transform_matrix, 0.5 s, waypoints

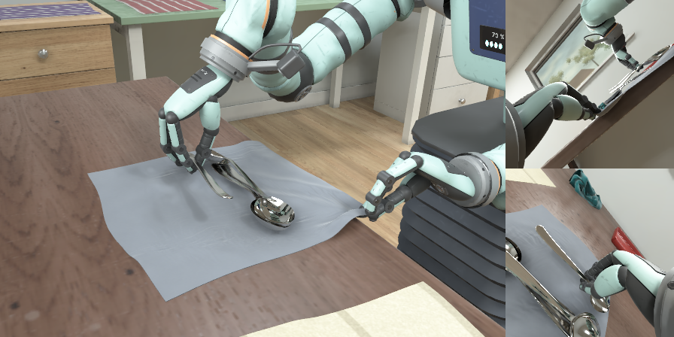R 632 -56 32, 0 0 -100, 100 -1 0, 0, tips 13 34 103, 18 42 104, 4 41 105. L 481 102 8, 85 -5 -52, -53 0 -85, 0, tips 7 -42 103, 20 -41 105, 3 -54 104. Base. Camera 820 452 290, -42 -79 -44, -88 47 1
right matrix: 0.014 1.000 -0.004 0.632 1.000 -0.014 0.002 -0.056 0.002 -0.004 -1.000 0.032; gripper: 0.000; thumb: 0.013 0.034 0.103; index: 0.018 0.042 0.104; middle: 0.004 0.041 0.105
left matrix: -0.039 -0.525 0.850 0.481 -0.999 -0.003 -0.047 0.102 0.027 -0.851 -0.525 0.008; gripper: 0.000; thumb: 0.007 -0.042 0.103; index: 0.020 -0.041 0.105; middle: 0.003 -0.054 0.104
base: 0.000 0.000 0.000

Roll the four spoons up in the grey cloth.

right matrix: 0.014 1.000 -0.004 0.632 1.000 -0.014 0.002 -0.056 0.001 -0.004 -1.000 0.046; thumb: 0.014 0.036 0.103; index: 0.017 0.039 0.103; middle: 0.004 0.041 0.104
left matrix: -0.039 -0.525 0.850 0.481 -0.999 -0.002 -0.047 0.102 0.026 -0.851 -0.525 0.008; thumb: 0.015 -0.055 0.099; index: 0.016 -0.029 0.100; middle: 0.004 -0.052 0.104
